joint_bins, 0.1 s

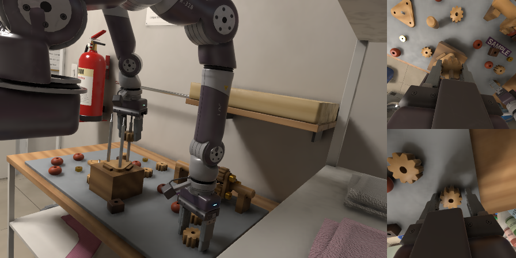R joints 20 56 34 88 -3 1 -8, 373 -305 29, 0 0 -100, -16 -99 0, 65. L joints -27 28 31 97 -19 18 64, 418 28 201, 13 4 -99, 32 -95 0, 46. Torso joints 866. Base. Camera -109 -621 405, 78 59 -19, 62 -77 14

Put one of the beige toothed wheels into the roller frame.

128 128 128 128 128 128 128 176 128 128 128 128 128 128 128 115 128 128 128 128
